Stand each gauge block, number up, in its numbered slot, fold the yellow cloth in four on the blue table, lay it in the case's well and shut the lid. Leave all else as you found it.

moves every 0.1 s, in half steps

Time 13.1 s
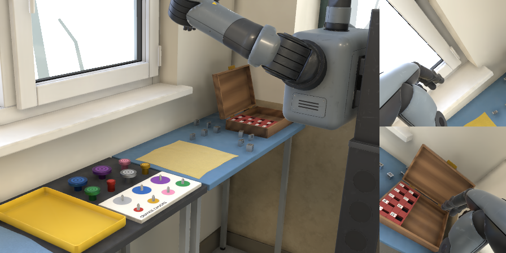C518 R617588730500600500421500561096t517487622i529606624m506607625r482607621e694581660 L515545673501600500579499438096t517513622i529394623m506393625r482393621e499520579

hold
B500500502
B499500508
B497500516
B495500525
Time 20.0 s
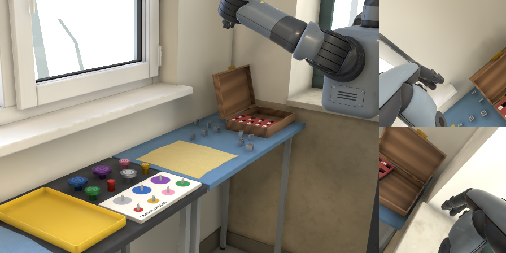C518 R654588759500600500422500562096t517487622i529606623m506607625r482607621e731581687 L551546704501600500578499437096t517513622i529394623m506393625r482393621e533520612

R499500497 B511499478
L499498494 B505499490
R498496496 L497498493
hold
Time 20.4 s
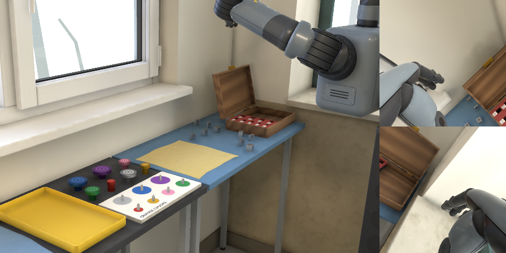C518 R660588761500600500426500567096t517487622i529606623m506607625r482607621e732581685 L554545712501600500574499433096t517513622i529394623m506393625r482393621e531520618

hold
hold
B500500500
Lm500503500
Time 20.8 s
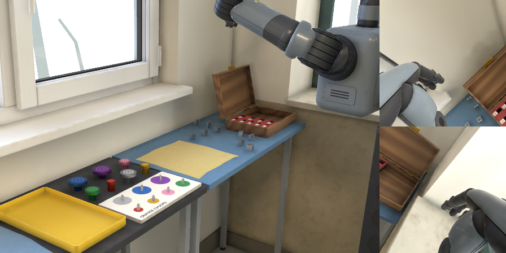C518 R660588761500600500425500567096t517487622i529606623m506607625r482607621e732581685 L554545711501600500574499433096t517513622i529394623m506393625r482393621e531520618

Lm500519498r501513502
Lm500547484r504545493
Li500501500m500556461r505560469
Lm500539456r503547451
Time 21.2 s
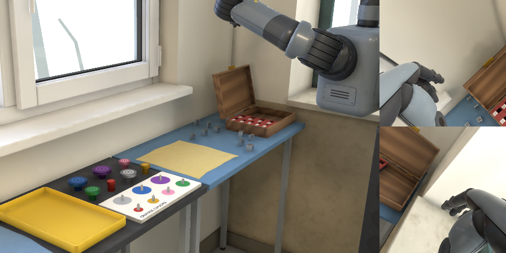C518 R660587761500600500425500567096t517487622i529606623m506607625r482607621e732581685 L554545711501600500574499433079t517513622i529395624m506441607r486439612e531520618

Lm500515468r501522456
Lr500505476
hold
Lr500500497
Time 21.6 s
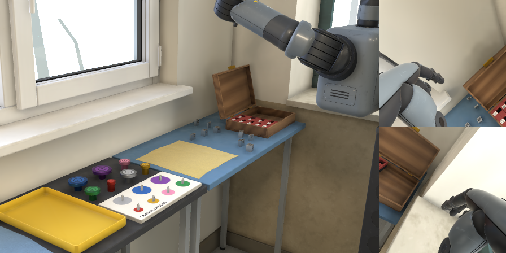C518 R660587761500600500425500567096t517487622i529606623m506607625r482607621e732581685 L554545711501600500574499433071t517513622i529395624m506456576r487460568e531520618

L502500501501500498500
L508504503502500494500r500500499
L518512505506502487500
L530518509509502480500e491516496
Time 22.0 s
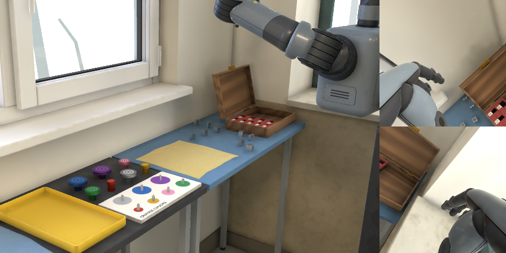C518 R660588761500600500425500567096t517487622i529606623m506607625r482607621e732581685 L556546712506600502574497432071t517513622i529395624m506456575r487460567e530522618

L543520512512502469500e489520495
L554522513514502459500e486526493
L566520514518500449500e482534490
L577514512519496438500e481542489
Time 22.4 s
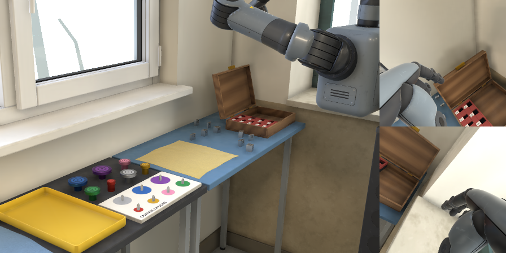C518 R660587761500600500425500567096t517487622i529606623m506607625r482607621e732581685 L567550715530595511571486431071t517513622i529395624m506456575r487460567e527527617

L585502507517494426500e481550489
L588488503515490415500e480554484
L584470497511486406500e481556482
L575452493507482395500e480564476
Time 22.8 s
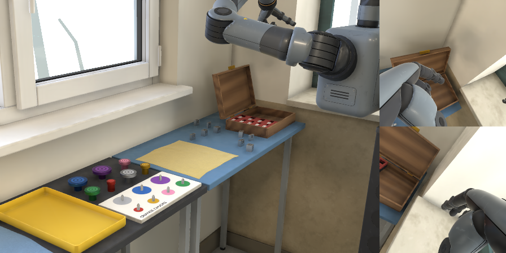C518 R660587761500600500425500567096t517487622i529606623m506607625r482607621e732581685 L590547717580554526555451433071t517513622i529395624m506456575r487460567e523538614

L557434491499478385500e480570472
L531420487490474377500e484572470
L498412489483474369500e488576465
L464414492478472363500e491578460
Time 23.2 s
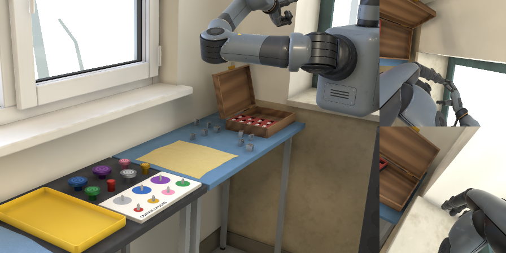C518 R660588761500600500425500567096t517487622i529606623m506607625r482607621e732581685 L597527715587475543504417444071t517513622i529395624m506456575r487460567e520552607

L429424494471472359500e495578455
L397446497466474352500e500578454
L372476499462476350500
L355514499460476351500
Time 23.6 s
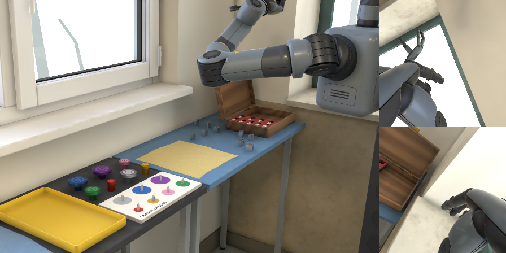C518 R660587761500600500425500567096t517487622i529606623m506607625r482607621e732581685 L573514716515430570431442457071t517513622i529395623m506456575r487460567e520568597

L348552495459476352500
L354588487459474355500
L367620478460472358500
L388644469462470362500
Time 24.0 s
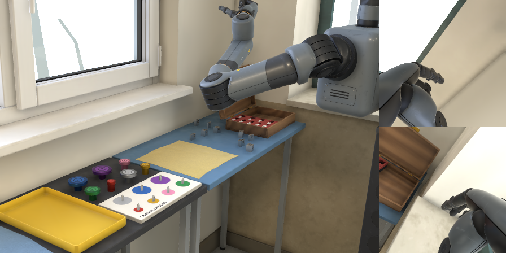C518 R660587761500600500425500567096t517487622i529606623m506607625r482607621e732581685 L543530714449472582414510450071t517513622i529395623m506456575r487460567e523581585

L411660456462466369500
L437666444462462379500e528544449
L461666434462460389500e527536451
L481658426463460402500e527532453
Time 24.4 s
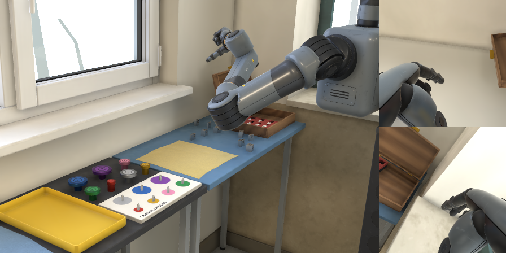C518 R660587761500600500425500567096t517487622i529606623m506607625r482607621e732581685 L525567703441551563466554423071t517513622i529395623m506456575r487460567e529591573

L497644420463460413500e528528456
L505626419463460426500e526522462
L506608421466460440500e523518467
L504590427470462452500
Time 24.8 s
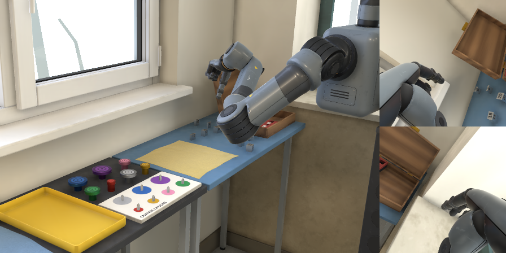C518 R660587761500600500425500567096t517487622i529606623m506607625r482607621e732581685 L526601683476594526526532409071t517513622i529395623m506456575r487460567e535597564

L501574432472468463500
L499556441476472471500
L498542450479476478500e512510489
L499532463483482486500
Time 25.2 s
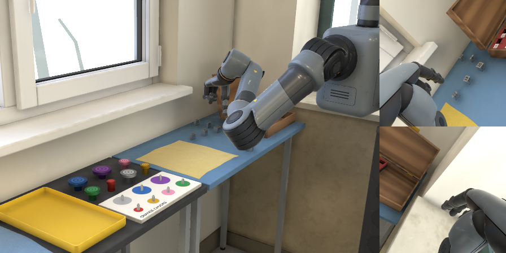C518 R660587761500600500425500567096t517487622i529606623m506607625r482607621e732581685 L527614670494600508548510413071t517513622i529395623m506456575r487460567e539599559

L498522474488488492500
L500510486493494495500
L499502494497498498500
hold
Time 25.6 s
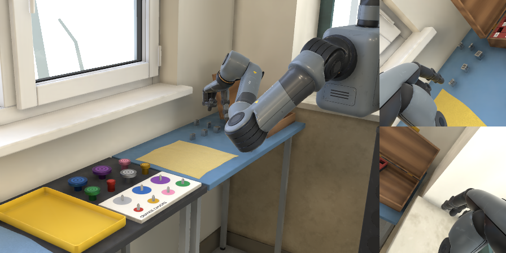C518 R660587761500600500425500567096t517487622i529606623m506607625r482607621e732581685 L527618665500600500555500417071t517513622i529395623m506456575r487460567e540599558

L500500500
hold
L501502503t500498501i500502501
L497508515502494497500
L493514527503488495500t500497501i500505502
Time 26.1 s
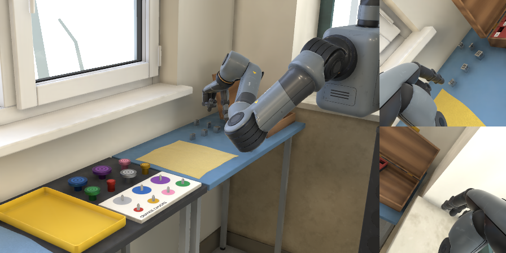C518 R660587761500600500425500567096t517487622i529606623m506607625r482607621e732581685 L527619666501600501557500418069t517511622i529396624m506456575r487460567e540600560

L493516534503486495500t500497501
L494518537505486493500t500492502i500506502m500501499
L494518537505486493500t500482504i499515503m500501497r500500498
L494518537505486493500t500497500i500503499m500501500r500499500
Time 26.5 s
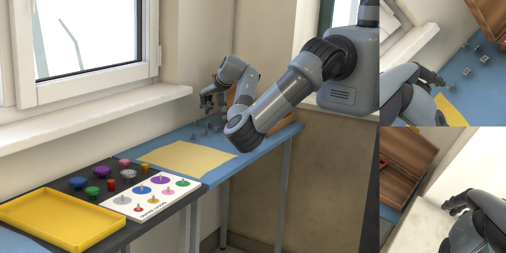C518 R660587761500600500425500567096t517487622i529606623m506607625r482607621e732581685 L525623674506600503565499424055t517503625i528405627m506456574r487460566e540604568

L494518537505486493500t500500499m500500501r500500501
L494518537505486493500t500503498i501495498r500500501
L496518538505486493500t500497498i500502499
L496518538505486493500t500498499i500505500
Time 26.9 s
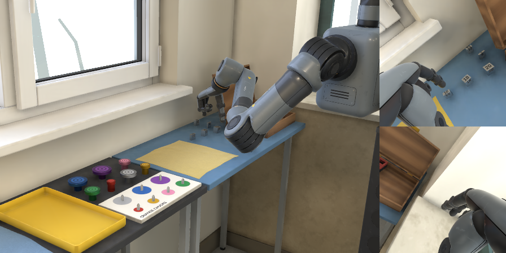C518 R660587761500600500425500567096t517487622i529606623m506607625r482607621e732581685 L524626682510599507572498431054t517501624i528404625m506457575r487460567e541607576

L496518538505486493500t500497500
L496518538505486493500t500495500i500505500
L496518538505486493500i500505500
L496518541505486493500t500496500i500505500
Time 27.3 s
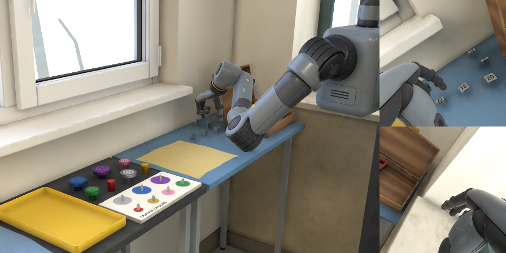C518 R660587761500600500425500567096t517487622i529606623m506607625r482607621e732581685 L524630690514598511579495439046t517496624i527411625m506456575r487460567e543609584

L496518541505486493500t500496500i500505500
L498518542505486493500t500496500i500505500
L497518539505486493500i500505500
L496516538503486495500t500494500i500505500
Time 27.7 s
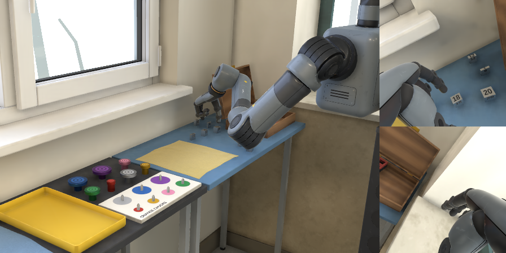C518 R660587761500600500425500567096t517487622i529606623m506607625r482607621e732581685 L523635701519597516585492449037t517491624i527418625m506456575r487460567e545610593

L494518537505486493500t499492500i499505500
L494518537505486493500t499495500i499505500
L493518534505486493500t500498500i500505500
L493518532505484493500t500496500i499505500
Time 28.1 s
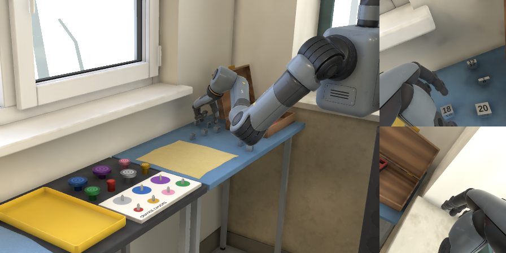C518 R660587761500600500425500567096t517487622i529606623m506607625r482607621e732581685 L522639709522595521590488458028t517485624i526424625m506456575r487460567e548610600

L491516530505484493500t500497500i499505500
L490518529505486493500t500494500i499505500
L488518528503486495500i499505500
L488518528503486495500t500493500i499505500
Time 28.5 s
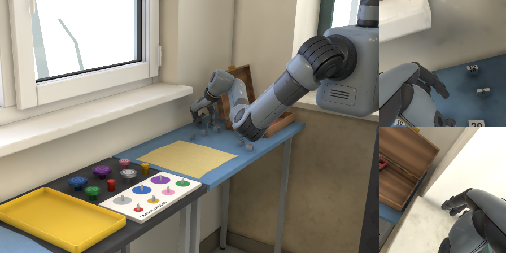C518 R660587761500600500425500567096t517487622i529606623m506607625r482607621e732581685 L519643716524594526594485468020t517480624i526431625m506456575r487460567e550609607

L492518529505486493500t500496500i500505500
L497516532505486493500t500495500i500504500e503488527
L509512533503490495500t500495500i500503500e496484524
L515508527502494497500t500495500e494484520
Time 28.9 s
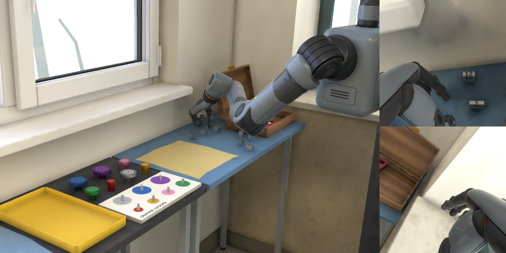C518 R660588761500600500425500567096t517487622i529606623m506607625r482607621e732581685 L519646723526592531595481477011t517474624i525436625m506456575r487460567e550606614

L511504515t500492498i499508497m500500498r500500498e495490511
Lt501488497i499513496m500500497r500500497
Lt500501500i500498500m500500501r500500501
Lt500504501m500500502r500500502
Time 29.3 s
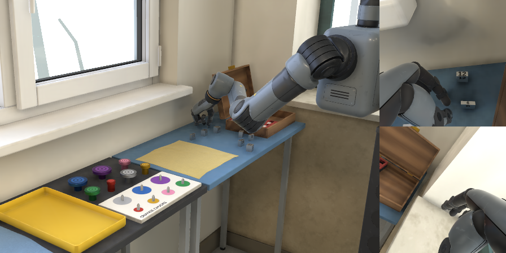C518 R660587761500600500425500567096t517487622i529606623m506607625r482607621e732581685 L521647725526591531596480478000t517465622i524445622m506456573r487460565e550605615

hold
Li500497501
L503502507e497494505
L506506519i500499500e491484513
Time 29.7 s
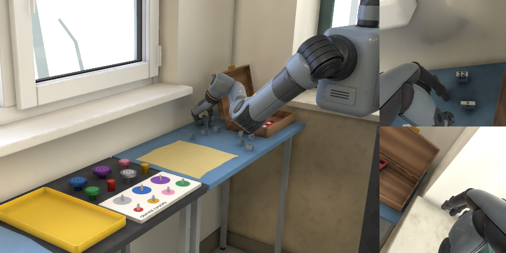C518 R660587761500600500425500567096t517487622i529606623m506607625r482607621e732581685 L521647725526591531596480478007t517470623i525437625m506456575r487460567e549604615

L511508527t500498500i500502500m500500499e488476521
L513510531t500494499i499505499m500500498r500500498e491474523
L512508525t500499500i500501500m500500499r500500499e497480522
L509504518t501494498i500506498m500500499r500500499
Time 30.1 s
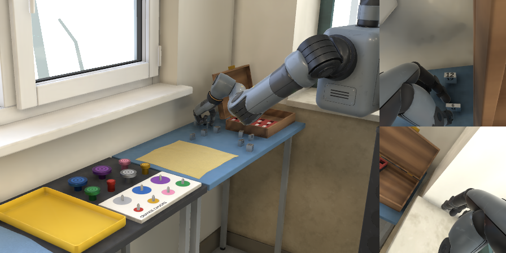C518 R660588761500600500425500567096t517487622i529606623m506607625r482607621e732581685 L523649732526591531596481478002t517467623i525440624m506456574r487460566e548599621

L506502512t500502501i500499501m500500501r500500501
hold
hold
Lt500501500i500501500
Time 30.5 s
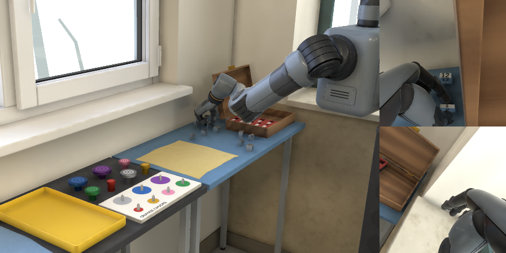C518 R660588761500600500425500567096t517487622i529606623m506607625r482607621e732581685 L524650733526591531596480478004t517468624i525439625m506456575r487460567e549599622

Lt500494500i500506500
hold
Li500506500
Lt500495500i499506500
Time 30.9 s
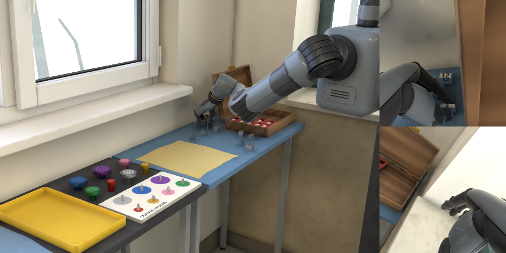C518 R660588761500600500425500567096t517487622i529606623m506607625r482607621e732581685 L524650733526591531596481478000t517464624i524444625m506456575r487460567e549599622

Lt500498499i500503499
Lt501489496i499512495m500500498r500500498
Lt503479491i499520489m500500497r500500497
Lt504475489i498524487m500500497
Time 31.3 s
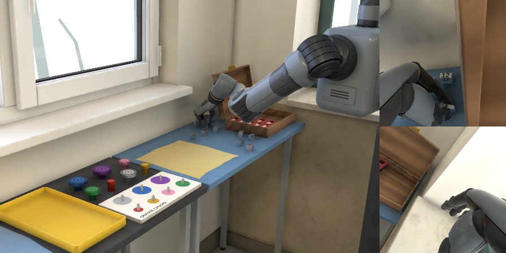C518 R660588761500600500425500567096t517487622i529606623m506607625r482607621e732581685 L524650733526591531596480478000t515462623i524447625m506456573r487460565e548599622

L497494493m500500497r500500497
L493488483i498523487m500500497r500500497
L486484468t508477490m500500497r500500497
L480486459m500500497r500500497
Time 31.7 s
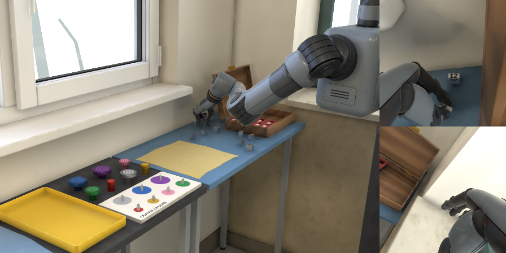C518 R660588761500600500425500567096t517487622i529606623m506607625r482607621e732581685 L522647728526591531596481478000t513460622i524448624m506456569r487459561e547600618

L475492459
L471496465500500500500m500500497r500499497
L477498477
Lt510478491m500500497r500499498
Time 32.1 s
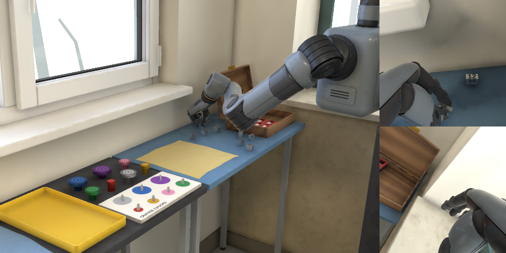C518 R660587761500600500425500567096t517487622i529606623m506607625r482607621e732581685 L517646722526591532596481478000t513460622i524448624m506456566r487459558e543602611

hold
hold
L502498501t510477490m500499499r500499499
L516488499498496499500
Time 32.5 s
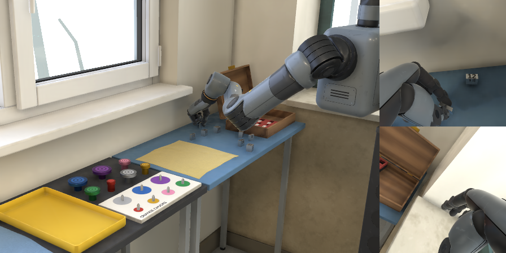C518 R660588761500600500425500567096t517487622i529606623m506607625r482607621e732581685 L517646722526591531596481478000t513460622i524448624m506456564r486458557e543602611

L534476497499492497500e500500500
L555464494498488496500
L572456491495484494500
L584458490496482492500
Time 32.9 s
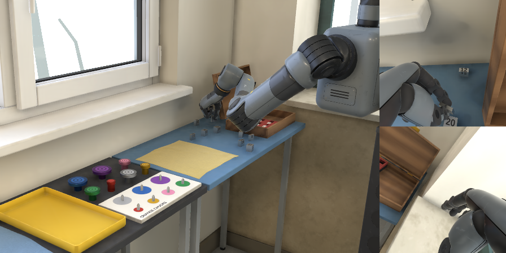C518 R660587761500600500425500567096t517487622i529606623m506607625r482607621e732581685 L530638720526591532597477489000t513460622i524448624m506455563r486457556e545603612

L589466491496480492500t511477490i498523487
L593480492494480491500e521506522
L596492491494480491500e504490522
L597500489494478491500e495480525
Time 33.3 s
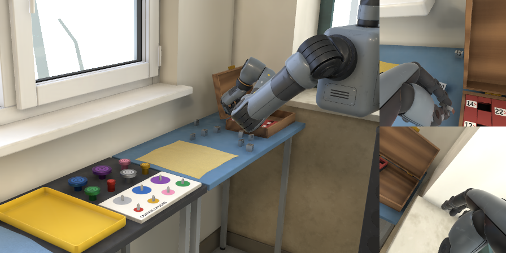C518 R660587761500600500425500567096t517487622i529606623m506607625r482607621e732581685 L551634718526591533596471505000t514460622i524448624m506455563r486457556e549604615

L597504489492478490500e494476530
L599500490492480490500e497472537
L597494489494480491500t512477490e500468542
L592494490494480491500e506470541
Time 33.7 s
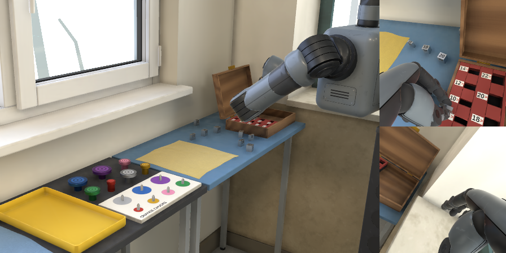C518 R660587761500600500425500567096t517487622i529606623m506607625r482607621e732581685 L570634716526591534592466519000t514460622i524448624m506455563r486457556e548598622

L579502494493484493500e513476538
L550516501496490495500e513488526
L524526504
L505520503
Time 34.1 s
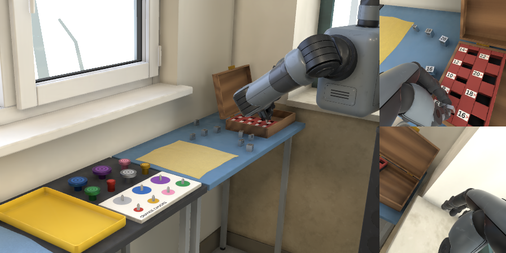C518 R660588761500600500425500567096t517487622i529606623m506607625r482607621e732581685 L581637716526591533589464528000t515460623i524447624m506455563r486457556e551596628

hold
hold
hold
L500500500500502500500
L500500500501512503500
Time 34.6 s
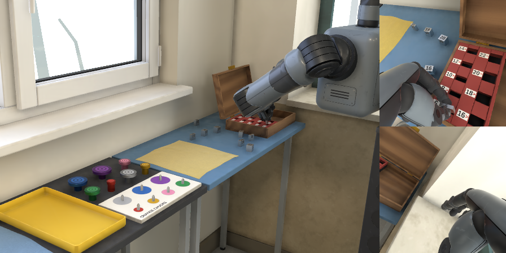C518 R660588761500600500425500567096t517487622i529606623m506607625r482607621e732581685 L581638716526591533589464527000t515461623i524447624m506455563r486457556e551596628

L501502498502522504500
L499502497503526502500
L499504497503526502500
L500506500502516501500
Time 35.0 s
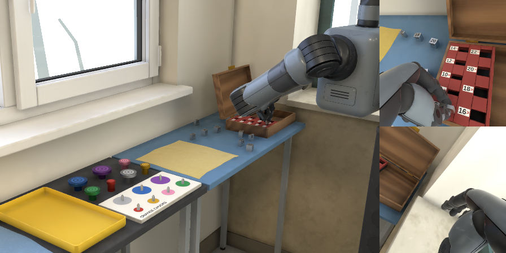C518 R660587761500600500425500567096t517487622i529606623m506607625r482607621e732581685 L581638716530591530593465512000t515461623i524447624m506455563r486457556e548595625

L498506499t511476489i498524487
L496504499
L496504499501500503500
L501504498504500512500
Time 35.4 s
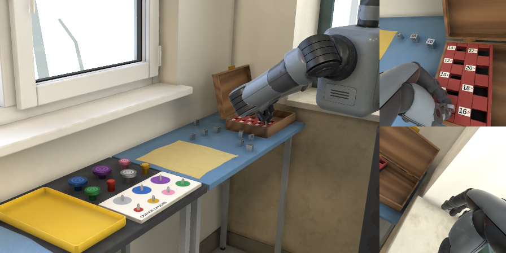C518 R660588761500600500425500567096t517487622i529606623m506607625r482607621e732581685 L581639716530591529594466508000t516461623i524447624m506455563r486457556e547595625

L507504497507500522500
L509504497507500522500
L509504497506500519500e505494511
hold
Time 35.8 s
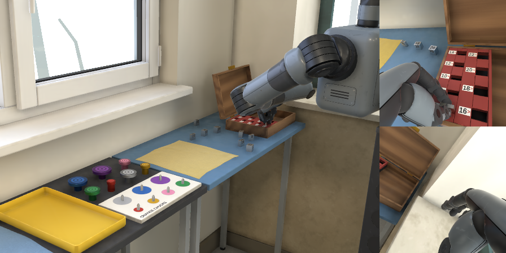C518 R660588761500600500425500567096t517487622i529606623m506607625r482607621e732581685 L582640716516593534598481506000t516460623i524447625m506455563r486457556e548594627

L503502499501500503500
hold
hold
Lt508482493i498520491
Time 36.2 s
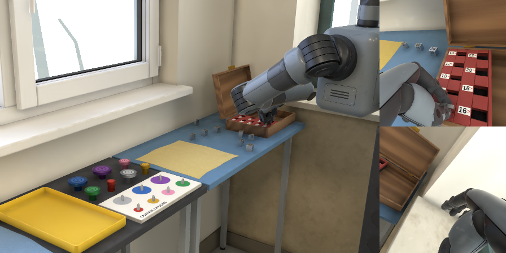C518 R660588761500600500425500567096t517487622i529606623m506607625r482607621e732581685 L582640716514593534598483506000t516460623i524447625m506455563r486457556e548594627

Lt503494498i499507497
L501502498t500501500i500499500
Lt500501500
L501502498t501502500i500498500
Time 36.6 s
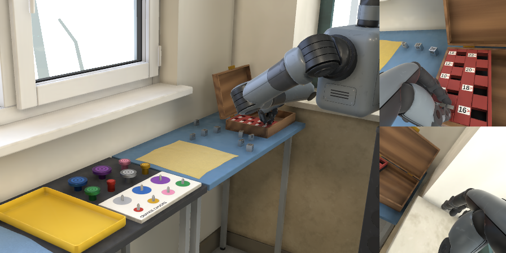C518 R660587761500600500425500567096t517487622i529606623m506607625r482607621e732581685 L582640716514593534598482506000t515463623i524445625m506455563r486457556e548594627

Lt501502500i500498500
Lt501504500i500495500m500500502r500501502
Lt502505500i501494500m500501506r500501505
Li501493500m500502507r500502506
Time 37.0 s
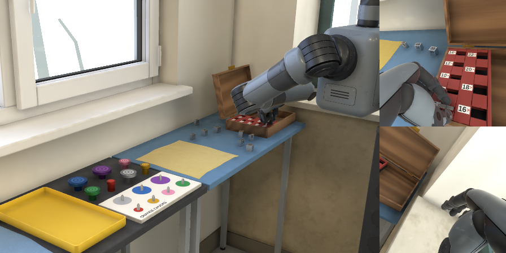C518 R660588761500600500425500567096t517487622i529606623m506607625r482607621e732581685 L582640716515593534598482506000t516466623i524444624m506455565r487458557e549594627

Lt501502501i501493501m500501507r500502506
Lm500500505r500501505
Lt500499500m500499504r500500504
L497500501t500499500i501495502
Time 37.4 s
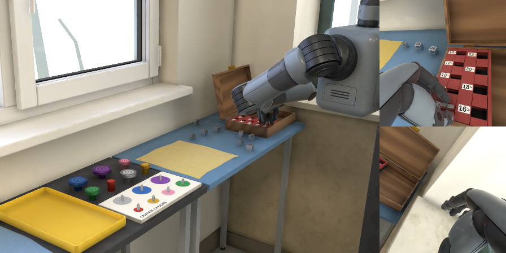C518 R660587761500600500425500567096t517487622i529606623m506607625r482607621e732581685 L582640715515593534598482506004t517469624i525440624m506457573r487460565e549594627

hold
L498496499
L493480493499502502500
L485464490499506504500t500501500
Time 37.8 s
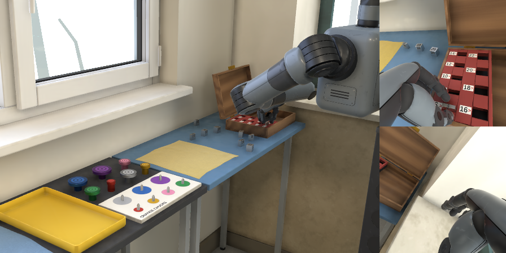C518 R660588761500600500425500567096t517487622i529606623m506607625r482607621e732581685 L582640715514593534598483506005t517468624i525436626m506456575r487460566e548594627

L476466493498516511500i500502500
L467480499496526517500t500502500i500502499
L462492505494530520500t500501500i500502499e467464494
L463500508494530520500t500501500e469464496
